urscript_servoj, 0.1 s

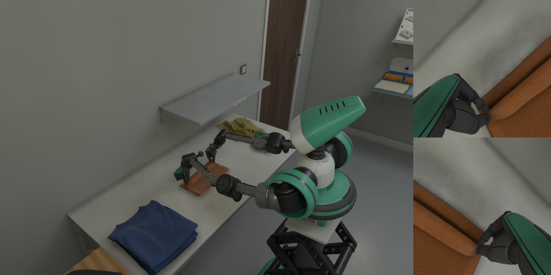R joints 74 -1 -29 20 23 -62 7, 703 -137 36, -22 -2 -98, 97 7 -22, 0, tips 12 45 125, 16 59 126, 6 45 63, -10 43 56, -22 42 51. L joints 73 4 -46 30 37 -64 14, 697 125 38, -21 1 -98, -98 7 21, 0, tips 14 -36 125, 17 -52 126, 6 -45 63, -10 -43 56, -22 -41 51. Torso joints 261. Base. Camera -262 1045 1170, 55 -64 -53, -77 -64 -2
servoj([1.2994, -0.0165, -0.5067, 0.3514, 0.4043, -1.0820, 0.1303]) # right
rq_move(255) # right
set_thumb([0.012, 0.045, 0.125]) # right
set_index([0.016, 0.059, 0.126]) # right
set_middle([0.006, 0.045, 0.063]) # right
set_ring([-0.010, 0.043, 0.056]) # right
set_little([-0.022, 0.042, 0.051]) # right
servoj([1.2716, 0.0735, -0.8016, 0.5191, 0.6482, -1.1085, 0.2512]) # left
rq_move(255) # left
set_thumb([0.014, -0.036, 0.125]) # left
set_index([0.017, -0.052, 0.126]) # left
set_middle([0.006, -0.045, 0.063]) # left
set_ring([-0.010, -0.043, 0.056]) # left
set_little([-0.022, -0.041, 0.051]) # left
set_torso([0.261])
set_base([0.000, 0.000, 0.0000])

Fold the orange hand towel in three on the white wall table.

servoj([1.2937, -0.0132, -0.5089, 0.3650, 0.4002, -1.0767, 0.1349]) # right
set_thumb([0.016, 0.049, 0.122]) # right
set_index([0.017, 0.051, 0.122]) # right
set_middle([0.006, 0.044, 0.068]) # right
set_ring([-0.010, 0.042, 0.058]) # right
set_little([-0.022, 0.041, 0.053]) # right
servoj([1.2721, 0.0724, -0.8050, 0.5202, 0.6390, -1.0988, 0.2611]) # left
set_thumb([0.016, -0.044, 0.120]) # left
set_index([0.018, -0.047, 0.122]) # left
set_middle([0.006, -0.044, 0.067]) # left
set_ring([-0.010, -0.042, 0.059]) # left
set_little([-0.021, -0.040, 0.053]) # left
